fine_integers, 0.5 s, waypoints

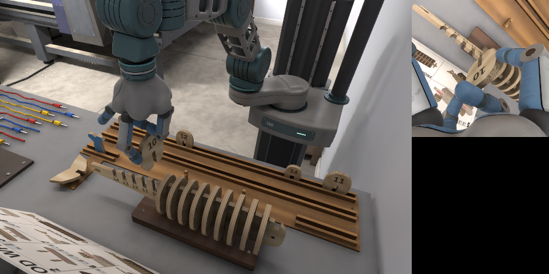R 629 -164 215, -1 0 -100, 0 100 0, 84, tips 0 -126 136, 45 0 158, 0 -23 98, -40 0 160. Base. Camera 950 130 578, -69 -35 -63, -47 88 3
62852,-16403,21513,-48,-31341,-17,8366,0,-12591,13580,4547,0,15790,0,-2325,9836,-3987,0,15988,0,0,0

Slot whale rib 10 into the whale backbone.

64424,-15123,20559,1454,-31416,6,8351,0,-12602,13567,3070,0,15426,0,-2366,9889,-2675,0,15644,0,1,1
